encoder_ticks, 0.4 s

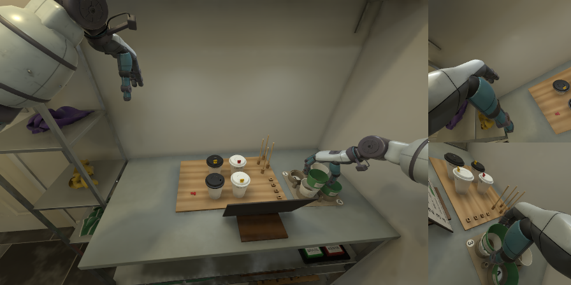R joints 88 81 -97 92 107 -37 -32, 621 -553 164, 0 0 -100, 85 52 0, 74, tips 21 10 154, 34 104 155, 9 104 155. L joints 90 39 -47 100 56 -103 43, 743 196 562, 0 1 -100, -100 0 0, 119, tips 22 14 152, 30 -130 154, 6 -130 154. Torso joints 552. Base. Camera 137 -11 748, 81 -10 -58, -12 -99 0
3046,2975,946,3099,3269,1627,1680,74,21,10,154,34,104,155,9,104,155,3073,2491,1517,3186,2684,875,2536,119,22,14,152,30,-130,154,6,-130,154,552,0,0,2048

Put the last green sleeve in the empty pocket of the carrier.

3043,2835,952,2905,3344,1607,1599,74,22,10,154,34,104,155,10,104,155,3075,2490,1518,3186,2685,875,2536,119,22,14,152,30,-130,154,6,-130,154,551,0,0,2048
